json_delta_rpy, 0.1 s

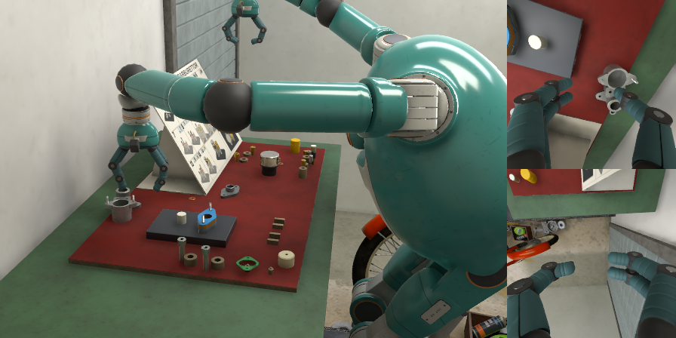R 540 -526 298, 1 0 -100, 100 1 1, 42, tips 0 -30 129, 12 29 130, -12 29 130. L 635 170 98, 0 0 -100, 97 23 0, 61, tips 0 42 146, 12 -35 147, -12 -36 147. Base. Camera 188 1229 610, 16 -91 -39, -98 -18 2

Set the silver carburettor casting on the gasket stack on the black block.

{"right": {"grip": 0.33}, "left": {"position": {"x": 11.1, "y": -2.9, "z": -1.3}, "rotation": {"roll": -0.2, "pitch": 0.4, "yaw": 1.0}, "grip": 0.42, "thumb": {"thumb_x": 0.0, "thumb_y": 2.9, "thumb_z": -0.1}, "index": {"index_x": 0.0, "index_y": 2.6, "index_z": 0.0}, "middle": {"middle_x": 0.0, "middle_y": 2.6, "middle_z": 0.1}}}
